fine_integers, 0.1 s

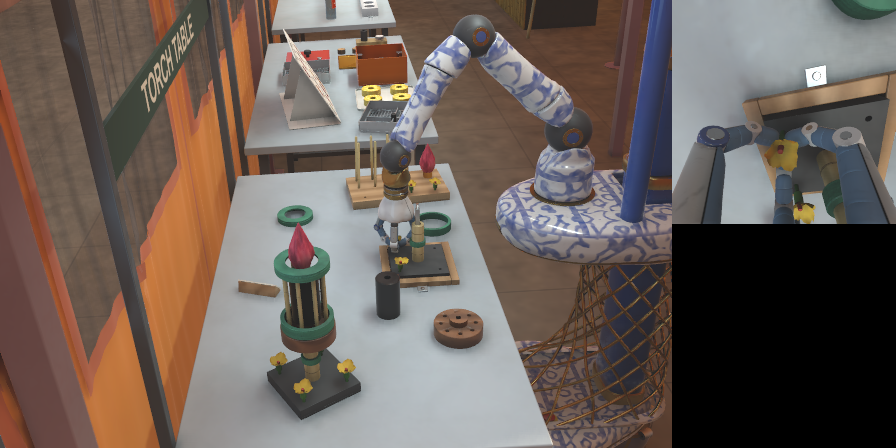R 492 81 33, 1 -1 -100, -75 66 -1, 8, tips 0 -15 132, 9 5 132, -9 5 132. Base. Camera 618 1648 985, 1 -87 -49, -100 2 -6
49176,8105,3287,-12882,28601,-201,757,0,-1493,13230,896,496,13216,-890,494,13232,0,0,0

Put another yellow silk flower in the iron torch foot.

49187,8096,3292,-12865,28607,-201,590,0,-1494,13230,898,444,13218,-891,441,13230,0,4,0
